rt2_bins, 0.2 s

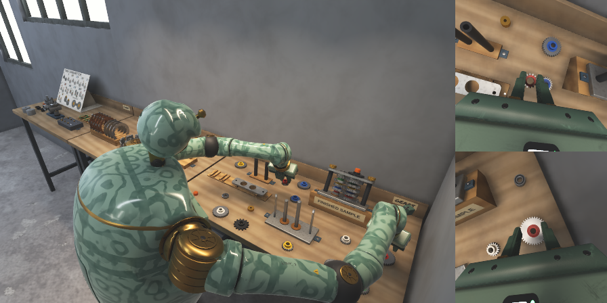R 722 -298 917, 49 10 -86, 21 -98 0, 40. L 647 138 940, 44 24 -87, 48 -88 0, 21. Base. Camera -52 -618 1648, 42 76 -49, 87 -49 -2

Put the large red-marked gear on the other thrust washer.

0 128 128 128 128 128 128 162 108 104 146 129 130 124 254 128 128 128
